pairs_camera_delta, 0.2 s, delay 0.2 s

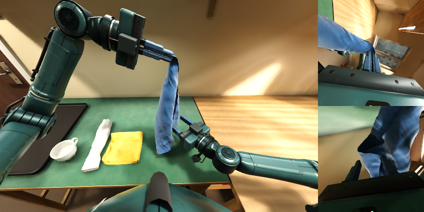R 77 66 468, -57 -44 69, -82 36 -45, 59. L 22 -129 282, 95 25 21, 32 -74 -59, 2. Base. Head 0 40. Camera 1311, 0 -77 -64

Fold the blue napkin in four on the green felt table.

R: position x=+3 y=-1 z=+1 rotation rx=+0.0 ry=+2.8 rz=+2.3 grip=+5 | L: position x=+0 y=+0 z=+0 rotation rx=+0.0 ry=+0.0 rz=+0.0 grip=-2 | base forward=+0 left=+0 turn_left=+0.0
